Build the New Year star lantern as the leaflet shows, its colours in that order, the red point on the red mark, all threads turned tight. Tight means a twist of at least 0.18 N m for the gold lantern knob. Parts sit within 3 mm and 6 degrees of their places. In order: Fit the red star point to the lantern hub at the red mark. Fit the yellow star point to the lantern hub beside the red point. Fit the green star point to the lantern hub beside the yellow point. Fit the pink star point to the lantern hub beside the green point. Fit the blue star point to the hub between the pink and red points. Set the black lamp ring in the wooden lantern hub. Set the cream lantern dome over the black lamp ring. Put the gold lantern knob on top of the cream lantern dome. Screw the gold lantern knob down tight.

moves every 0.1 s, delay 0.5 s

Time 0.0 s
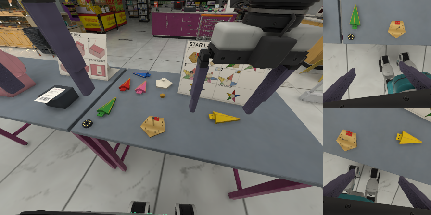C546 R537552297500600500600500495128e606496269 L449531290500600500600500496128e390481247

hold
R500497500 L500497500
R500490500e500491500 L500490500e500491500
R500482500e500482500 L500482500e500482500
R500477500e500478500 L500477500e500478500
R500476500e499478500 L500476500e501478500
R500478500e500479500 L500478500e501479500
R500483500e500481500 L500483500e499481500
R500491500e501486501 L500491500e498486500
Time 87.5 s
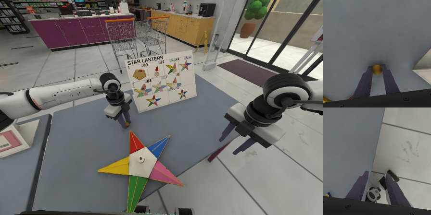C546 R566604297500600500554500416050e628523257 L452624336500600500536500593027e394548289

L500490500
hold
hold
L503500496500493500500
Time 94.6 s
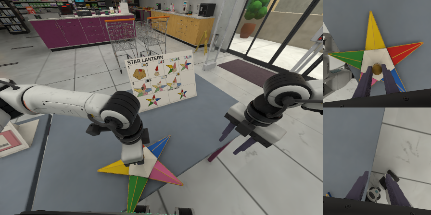C546 R566603297500600500554500416050e628523257 L480608287500600500491500600027e405542297

L500503500500557500500e500497500
L500503500500557500500
L500503500500558501500
L500503500500558501500
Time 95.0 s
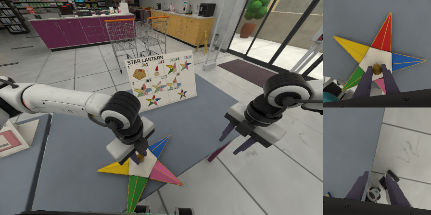C546 R566603297500600500554500416050e628523257 L480608287500600500571500570027e405541297

L500503500500558500500
L500503500500558500500
L500503500500558501500e500497501
L500503500500554500511
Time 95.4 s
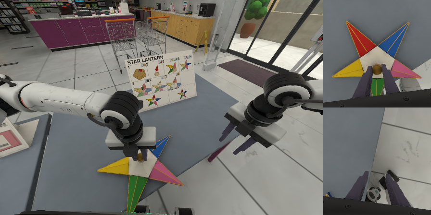C546 R566603297500600500554500416050e628523257 L480608287500600500600500491027e405540297

L500503500500533500500
L500503500500512501500
hold
L500503500500500500500
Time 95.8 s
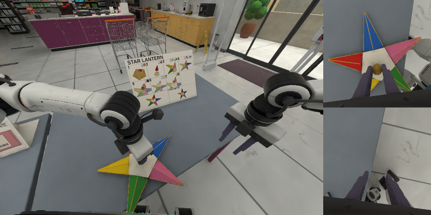C546 R566603297500600500554500416050e628523257 L480608287500600500557500417027e405540297

hold
L500500500500496500500
L500500500500477500500
L500500500500456500500
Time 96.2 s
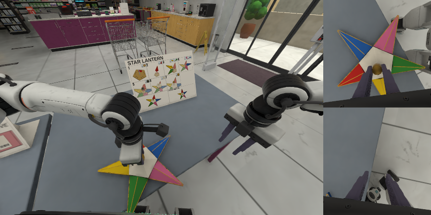C546 R566604297500600500554500416050e628523257 L480609287500600500508500400027e406539297

L500499500500446500500e499500500
L500500500500445500500
L500500500500445500500
L500500500500445500500
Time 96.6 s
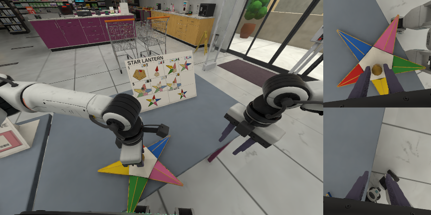C546 R566604297500600500554500416050e628523257 L480610287500600500511500401038e406540297

L500500500500445500500e499500500
L500500500500445500500
L500500500500445500500
L500500500500445500500
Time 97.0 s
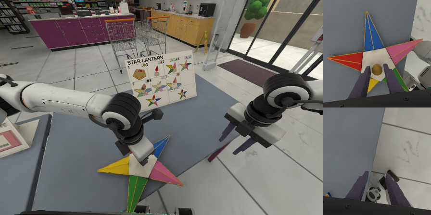C546 R566603297500600500554500416050e628523257 L480609287500600500576500435038e406540297

L500500500500445500500
L500500500500445500500e499499500
L500499500500445500500
L500499500500445500500
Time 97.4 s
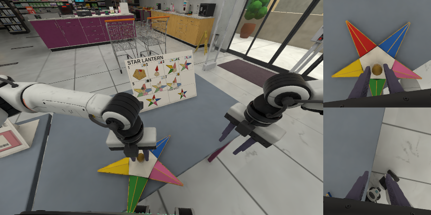C546 R566603297500600500554500416050e628523257 L480609287500600500599500513038e406541297

L500500500500445500500
L500500500500445500500
L500500500500445500500
L500500500501445500500e499501500
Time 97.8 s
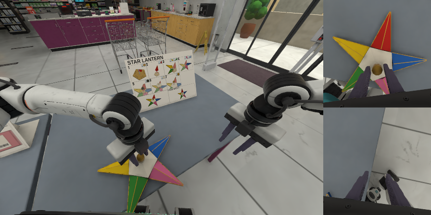C546 R566603297500600500554500416050e628523257 L480609287500600500556500583038e406541297

L500500500501445500500
L500500500500445500500
L500500500500445500500
L500500500500445500500e500501500
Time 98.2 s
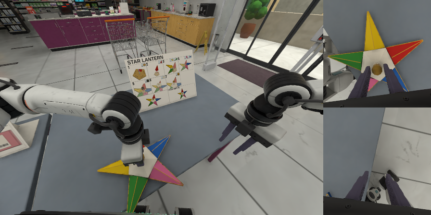C546 R566603297500600500554500416050e628523257 L480608287500600500475500597038e406542297

L500500500500446500500
L500500500500445500500
L500500500500445500500
L500499500500449500481e501501500
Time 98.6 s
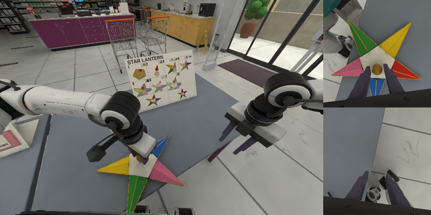C546 R566603297500600500554500416050e628523257 L480608287500600500411500545038e405543297

L500500500500468501500
hold
L500500500500499500500
hold
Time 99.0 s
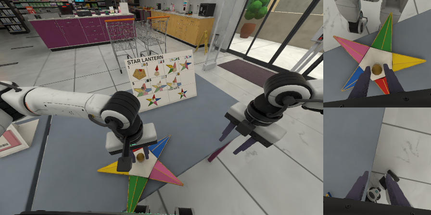C546 R566603297500600500554500416050e628523257 L480608287500600500404500474038e405545296

hold
L500502500
L500503500500504500500
L500503500500524500500
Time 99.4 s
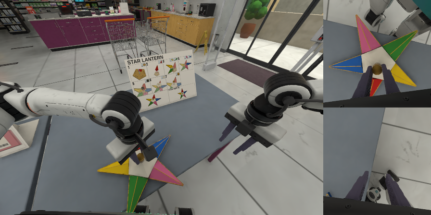C546 R566603297500600500554500416050e628523257 L480608287500600500436500423027e406545297

L500503500500545500500
L500503500500554500500
L500503500499555500500e498497500
L500503500499555500500
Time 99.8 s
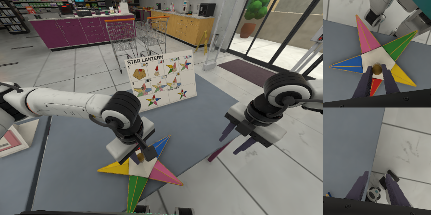C546 R566603297500600500554500416050e628523257 L480608287500600500435500424027e406545297

L500503500500556500500
L500503500500556500500
L500503500500556500500
L500503500500556500500e498497500
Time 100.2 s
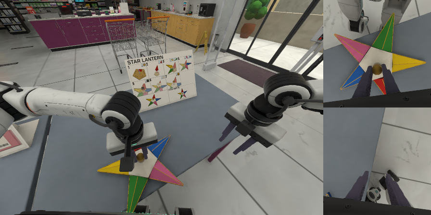C546 R566603297500600500554500416050e628523257 L480608287500600500402500480027e406545297

L500503500500556500500
L500503500500556500500
L500503500500556500500
L500503500500556500500
